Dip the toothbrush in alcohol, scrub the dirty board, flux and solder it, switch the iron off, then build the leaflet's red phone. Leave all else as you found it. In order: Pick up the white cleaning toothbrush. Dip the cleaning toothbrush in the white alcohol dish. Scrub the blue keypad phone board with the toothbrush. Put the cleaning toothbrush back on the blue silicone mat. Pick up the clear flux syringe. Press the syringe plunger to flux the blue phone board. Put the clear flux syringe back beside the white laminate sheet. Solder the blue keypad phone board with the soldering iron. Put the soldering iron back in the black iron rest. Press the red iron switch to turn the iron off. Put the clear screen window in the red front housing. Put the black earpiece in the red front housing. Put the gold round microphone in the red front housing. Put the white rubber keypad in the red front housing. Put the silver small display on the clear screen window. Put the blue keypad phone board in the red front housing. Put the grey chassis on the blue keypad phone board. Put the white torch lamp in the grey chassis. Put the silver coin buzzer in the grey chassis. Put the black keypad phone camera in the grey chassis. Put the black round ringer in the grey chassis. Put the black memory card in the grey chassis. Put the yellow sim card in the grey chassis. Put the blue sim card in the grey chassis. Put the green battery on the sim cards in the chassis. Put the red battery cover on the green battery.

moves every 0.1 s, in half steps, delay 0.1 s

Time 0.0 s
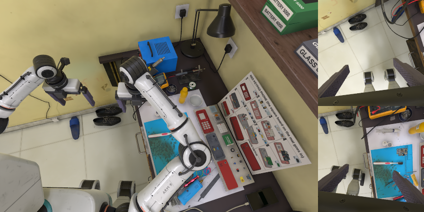C564 R483661321500600500600500498128e528627271 L406678337500600500600500498128e349643300

hold
R500496500 L500496500
R500484500e500484500 L500484500e500484500
R500466500e500466500 L500466500e500466500
R500454500e500456500 L500454500e500456500
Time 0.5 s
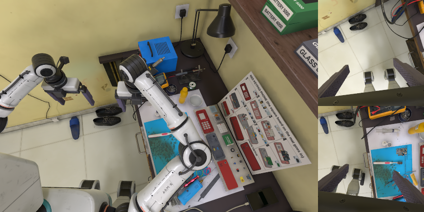C564 R483659321500600500600500498128e527626271 L406676337500600500600500498128e350642300

R500446500e497452502 L500446500e503452498
R500450500e496454500 L500450500e503452498
R500460500e500462500 L500460500e500460500
R500464500e501462502 L500464500e498462501
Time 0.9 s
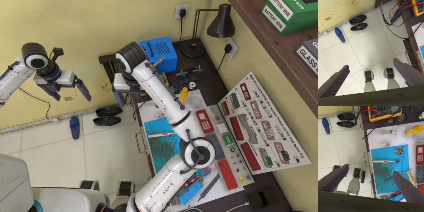C564 R483648321500600500600500498128e527616271 L406665337500600500600500498128e350631300

R500460500e500458500 L500460500e500458500
R500462500e500460500 L500462500e500462500
R500462500e502462499 L500464500e500464500
R500470500e504464500 L500470500e497466502
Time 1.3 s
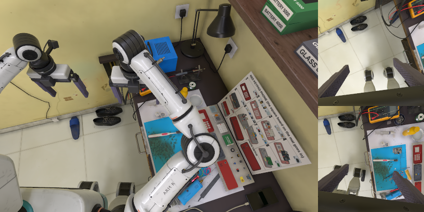C564 R483639321500600500600500498128e527607271 L406657337500600500600500498128e350623300

R500484500e504476500 L500484500e496478500
hold
hold
L500498500
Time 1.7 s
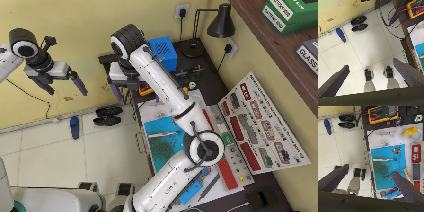C564 R483637321500600500600500498128e528602271 L406654337500600500600500498128e349618300

hold
hold
R495504503 L491496497
R488510508e494494502 L477494491503500501500e468486495
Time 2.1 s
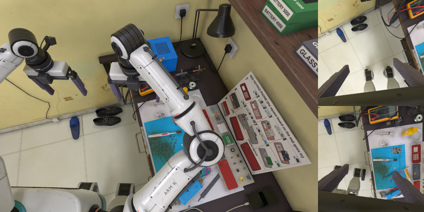C564 R483636321500600500600500498128e528602271 L406653337500600500600500498128e349618300

R474520515e486486504 L453486483506500498500e435468485
R459530522e478480510 L430478473507500500500e409456470
R451536527e471486518 L414474467509500499500e398450456
R452538529e470496524 L408474464509500499500e395450444
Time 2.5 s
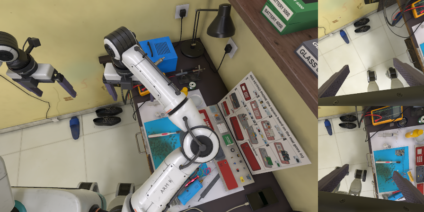C564 R476642325500600500600500498128e525600273 L394650333500600505600500498128e337612297

R459532522 L404472462509500499500e400452434
R474520515 L404472462507500500500e409468433
R488510508 L410472463507500500500e419478431
L414474467508502502500e428488432
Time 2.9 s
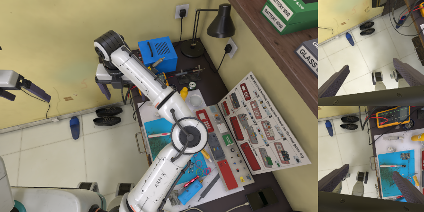C564 R468648329500600500600500498128e519600277 L374644325501599513600500498128e314603283

R500500500 L430480473506500501500
L454486480503500501500
L477492491
L492498498501500502500
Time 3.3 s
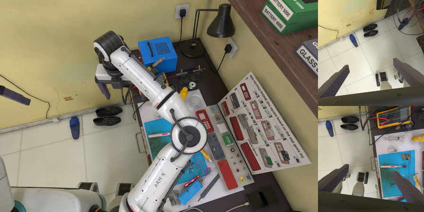C564 R468648329500600500600500498128e519600277 L361640319501598517600499497128e302602271

R500500500
L500500500
hold
B504500501
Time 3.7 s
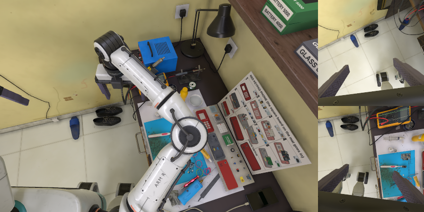C564 R468648329500600500600500498128e519600277 L360640319500598518600500498128e301603271

B512500505
B523500510
B533500514
B543501517
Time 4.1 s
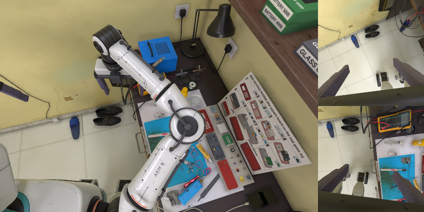C564 R466648337500600500600500500128e518600284 L358640325500598518600500500128e300603274

B551501521
B558501524
B562501526
B565502527
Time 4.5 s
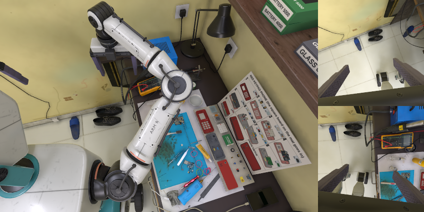C564 R457648363500600500600500507128e513600311 L351640344499598518600500506128e297603288

R498500501 B566502528
L497500499 B566502527
B564502526
B560501525
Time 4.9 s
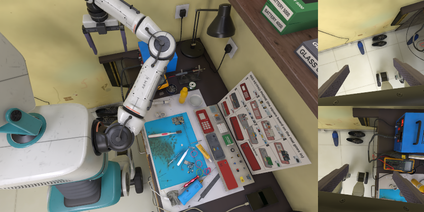C564 R443648395500600500599500515128e503600348 L339640367497598517599500515128e290603307

B553501523
B546501519
B537501515
L502498499 B528500512
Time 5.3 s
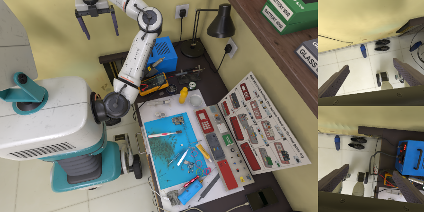C564 R431648419500600500598500521128e493600378 L328640384496598517598500521128e283603322

R502498496 B517500508
B507500502
B501500496
B499500490
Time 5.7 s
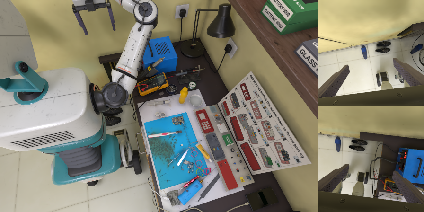C564 R427648426500600500597500523128e489600388 L326640389496598517597500523128e280603327

B499500484
B499500477
L501500502 B499500470
R503500501 B499500463
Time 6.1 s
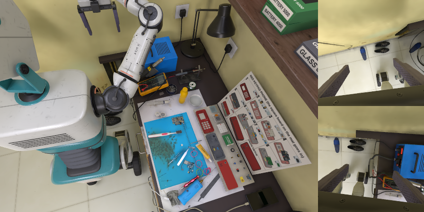C564 R435648424500600500598500518128e494600384 L331640393497598517599500517128e282603332

B499500457
R503502501500502500500 B498500451
B497500446
L502500499 B497500441
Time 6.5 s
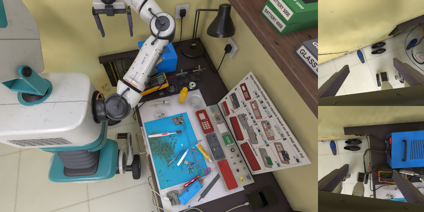C564 R452648418500600500600500503128e504600371 L345640402499598518600500503128e288602347

B497500436
B497500432
B497501428
B497501425
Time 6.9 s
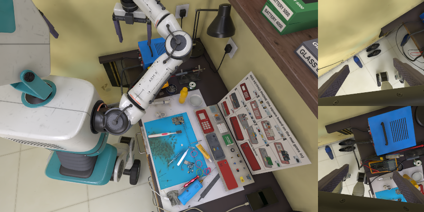C564 R476648405500600500599500483128e517600349 L367640410503598517599500484128e300602368

L500500500 B497500422
B496500419
R502500499 L503500501 B496500417
B496500417
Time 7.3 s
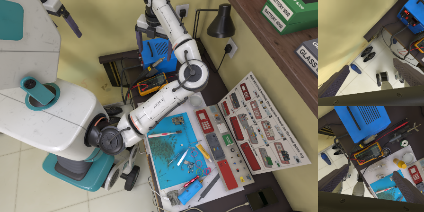C564 R500648384500600500592500460128e526600320 L396640415507598516592500460128e320602389

B496500416
B496501416
B496501417
B497500418
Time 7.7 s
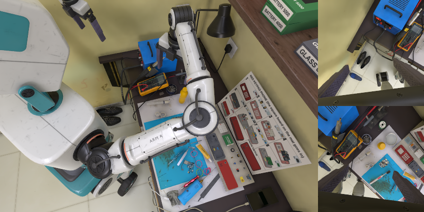C564 R518648355500600500579500438128e528600287 L426640412511598514579500438128e346602407

B497500420
B497500422
B496500425
B496500428
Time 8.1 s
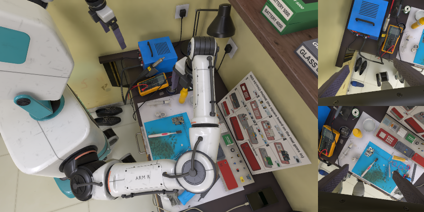C564 R529648325500600500561500421128e522600256 L454640402514598511562500421128e375602416

B497500432
B497501436
L498500501 B497501441
R498498501 B498500447
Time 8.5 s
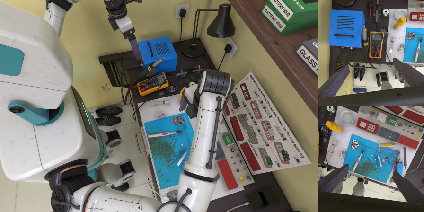C564 R533648298500600500544500410128e511600231 L474640389516598508544500410128e401602419

B498500452
B498500458
B498500464
B499500471
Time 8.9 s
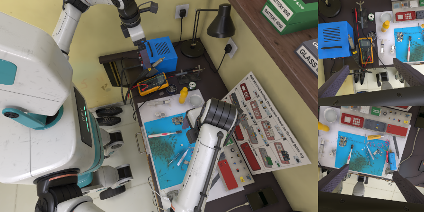C564 R531648280500600500531500405128e500600216 L486640378517598506531500405128e419602418

R501500502 B499500477
L499500503 B500500484
R499500503 B500500491
hold
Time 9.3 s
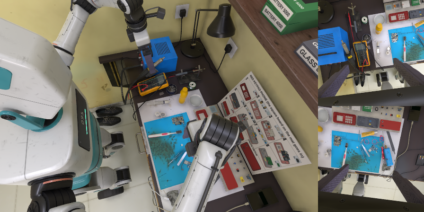C564 R530648271500600500525500403128e494600209 L491640372517598505525500403128e427603416

hold
hold
hold
R497510509501500497460
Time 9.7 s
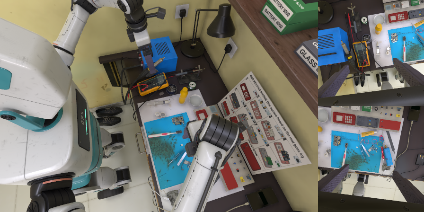C564 R530648272500600500525500403128e494600209 L491640372517598505525500403128e428603416

R491522523501502494460
R484542539502504492460
R478558555502504489460
R475566564505504485460
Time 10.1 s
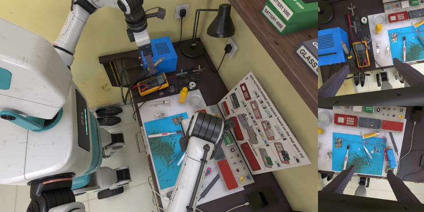C564 R528654278505600501523500403088e495601209 L491640372517598505525500403128e428603416

R473570570505504485460
R472572571505504485466e514504536
R472572571504504483500
R472570568504504483500
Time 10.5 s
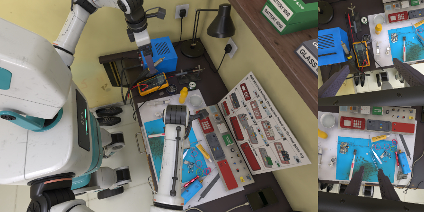C564 R522670293517599503520499402039e498603215 L491640372517598505525500403128e428602416

R471572566505504485500
R475576561505504485500
R478582555504504488500
R483588547503504491500e511528562
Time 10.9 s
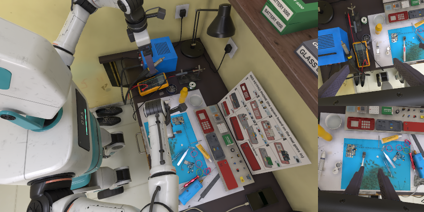C564 R516686307528596504516499401039e502606229 L491640372517598505525500403128e428602416

R485592536502502492500
R489592524503500493500
R494586513502500496500
R499566506
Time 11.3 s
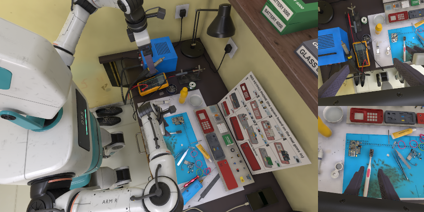C564 R513706314533594505515500401039e504614241 L491640372517598505525500403128e428603416

R499542503
R500520500
R500506500
hold
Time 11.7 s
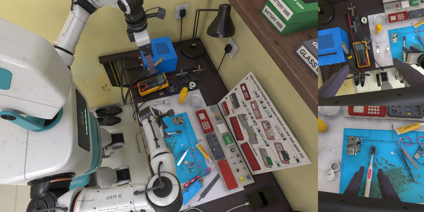C564 R513714314534594505515500401039e505621244 L491640372517598505525500403128e428603416

hold
R500508500e499498503
R500520500
R501530502
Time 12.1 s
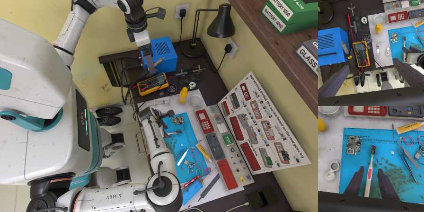C564 R513716314534594505515500401039e505621244 L491640372517598505525500403128e428603416

R499534503
R499528503
R500522500
hold
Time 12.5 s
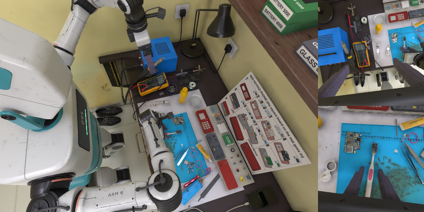C564 R513722315534594505515500401039e505625246 L491640372517598505525500403128e428603416

R499504498
hold
R500500500500500500469
hold
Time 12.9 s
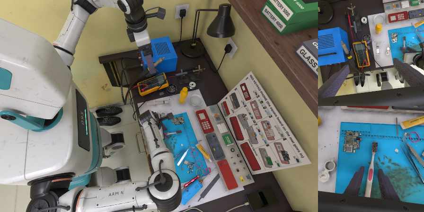C564 R513723314534594505515500401039e505626246 L491640372517598505525500403128e428603416

hold
hold
hold
hold
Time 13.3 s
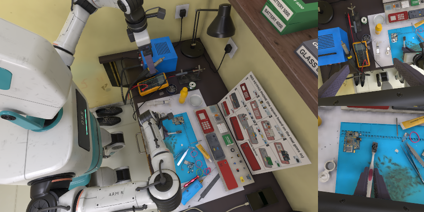C564 R513723315534594505515500401015e505626246 L491640372517598505525500403128e428603416

hold
hold
hold
hold
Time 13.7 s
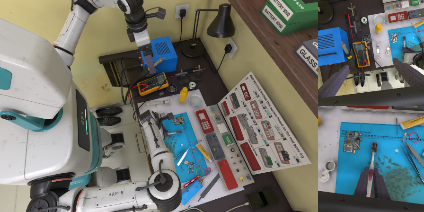C564 R513723315534594505515500401014e505626246 L491640372517598505525500403128e428603416

R500486500 L500500500500500500460
R500470500 L500500500500500500460
R500444500e496464491 L500500500500500500460
R500420500499502503500e493448485 L500500500500500500460
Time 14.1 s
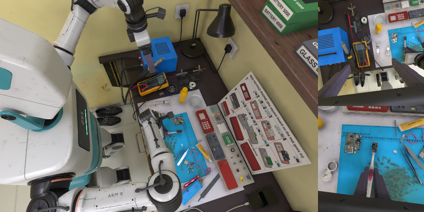C564 R513719314534594505515500401014e505624245 L491640372517598505525500403109e428603416

R499406498498508508500e491446482 L500500500500500500460
R496402498498516516500e491454482 L500500500500500500460
R495406496499528527500e493468485 L500500500500500500460
R490416495500540540500e497484488
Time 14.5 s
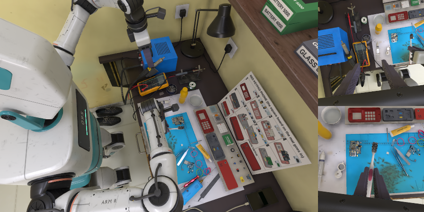C564 R512698314526597502506500400014e504613241 L491640372517598505525500403052e428603416

R486432497504548547500e500498486 L500506496499492506500
R487448499508550549500 L501512490495482515500
R488460500513550549500 L502524482490470525500e528482477
R491462504519552547500 L501532473484458534500e536484472
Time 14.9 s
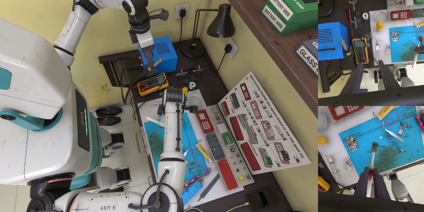C564 R510684314491600503470500404014e504612238 L491642371509600503534500406045e430602415

R491460508524552544500 L502534466479450537500e543502475
R492458510528552544500 L504538462473446539500e543520482
R495458510532552542500 L507538460469444537500e532530494
R498456511536550537500 L511536457465444534500e519536504
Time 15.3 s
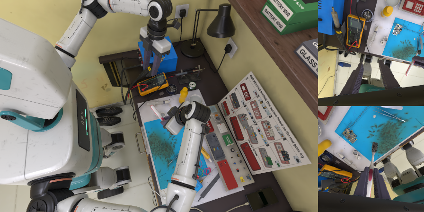C564 R508675315465589530435500424014e505618227 L492650363483597484567500426045e439602409

R500454512539550532500 L512534456462446529500e508548516
R505454511541550531500 L515532457459444524500e491560530
R507454510542548525500 L518530458455444519500
R505456508541544519500 L521530458455446515500
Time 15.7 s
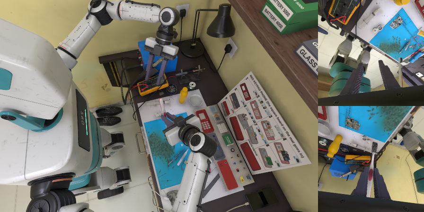C564 R509665318465566567411500454014e501626207 L495657354477582448592500460045e441612412

R506468506532534513500 L522528460452446510500
R505480504522520508500 L525528458451444505500
R502490503509508503500 L531532449452446500500
R500496500503502501500 L534538438456450498500
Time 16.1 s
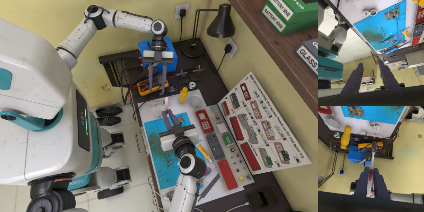C564 R509659319477547585403500474014e495633193 L500664344501557418600500501045e430626422

L533538429468462495500e470566510
L527534428480476494500e501560497
R500502500 L519524440e512542492
L510516460498496497500e516518492
